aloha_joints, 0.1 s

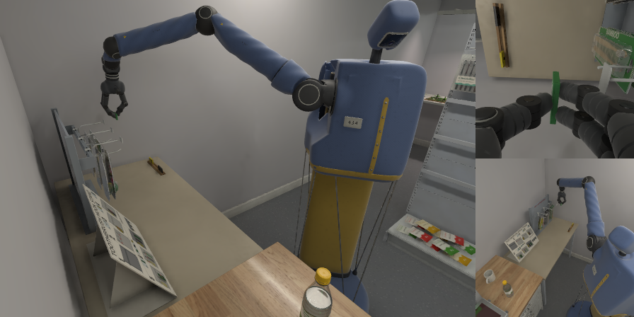R joints 15 125 -68 64 -54 39 94, 121 -1209 1202, -9 -19 -98, 80 -60 5, 2, tips 0 -13 176, 15 12 178, -15 11 178. Torso joints 749. Base. Camera 1246 -245 1582, -87 -23 -43, -26 96 2
[0.255, 2.181, -1.185, 1.123, -0.947, 0.680, 1.637, 0.01, 0.000, -0.013, 0.176, 0.015, 0.012, 0.178, -0.015, 0.011, 0.178, 0.749, 0.000, 0.000, 0.000]

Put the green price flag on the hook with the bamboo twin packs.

[0.134, 2.161, -1.116, 1.017, -0.942, 0.757, 1.623, 0.00, 0.000, 0.001, 0.170, 0.015, 0.001, 0.174, -0.015, -0.001, 0.173, 0.748, 0.000, 0.000, 0.000]
